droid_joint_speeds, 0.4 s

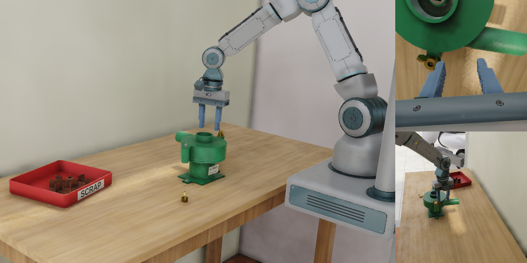R joints 11 29 32 107 -19 49 106, 527 113 148, 0 1 -100, 97 25 0, 44. Torso joints 486. Base. Camera -472 1437 574, 60 -76 -26, -77 -63 6

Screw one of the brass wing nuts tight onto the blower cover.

[0.10, -0.15, 0.06, 0.26, 0.03, -0.11, -0.25, 0.60, 0.000, 0.000, 0.000, 0.000]
